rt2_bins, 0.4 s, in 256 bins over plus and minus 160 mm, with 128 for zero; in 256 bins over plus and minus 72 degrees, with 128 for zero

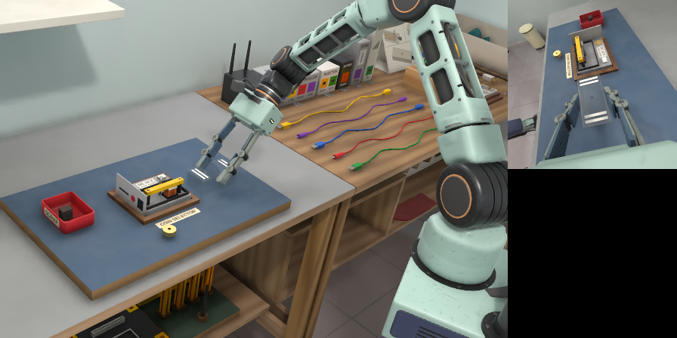R 548 -94 62, 23 64 -74, 94 -34 1, 52. Camera 83 977 757, 29 -81 -50, -90 -41 15

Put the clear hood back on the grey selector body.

0 128 128 136 128 128 128 167
